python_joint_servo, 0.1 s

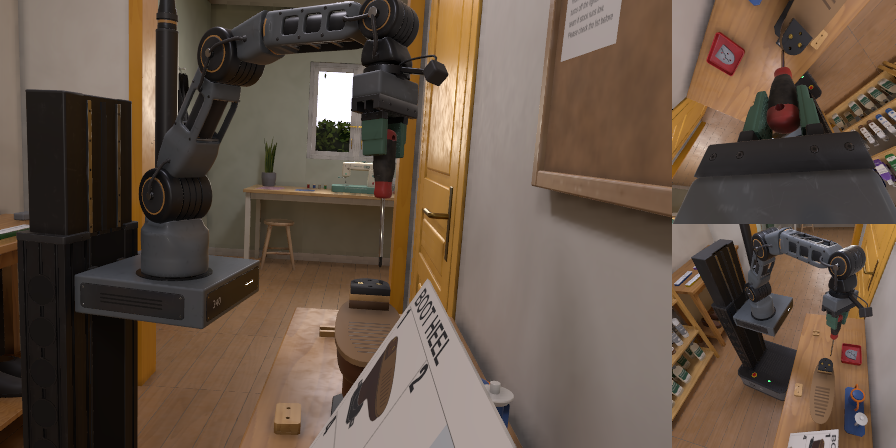R joints 24 24 66 -6 84 7, 523 -223 389, 4 -13 -99, -51 -86 9, 32. Torso joints 505. Base. Camera 638 -1034 390, -22 97 -14, 97 22 5
arm.servo_j([0.411, 0.417, 1.160, -0.105, 1.472, 0.123])
arm.gripper.move(0.032)
torso.move(0.505)
base.move(0.000, 0.000, 0.000)

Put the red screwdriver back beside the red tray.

arm.servo_j([0.329, 0.321, 1.394, -0.172, 1.306, -0.146])
arm.gripper.move(0.021)
